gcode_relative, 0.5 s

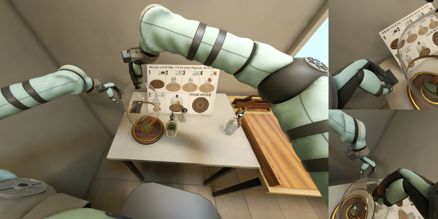R 436 200 333, -13 12 -98, 68 73 0, 21, tips 13 22 105, 17 56 105, 4 55 105. L 454 324 208, 3 -32 -95, -99 -11 1, 21, tips 12 -22 105, 17 -56 105, 3 -56 105. Base. Head 13 43. Camera 120 21 565, 65 16 -74, 22 -98 -2

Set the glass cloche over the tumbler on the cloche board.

T1 G91 G1 X0.1 Y-0.1 Z-65.1 A0.4 B0.2 C0.0 S5.9
T2 G91 G1 X0.0 Y0.0 Z0.0 A0.0 B0.0 C0.0 S21.5
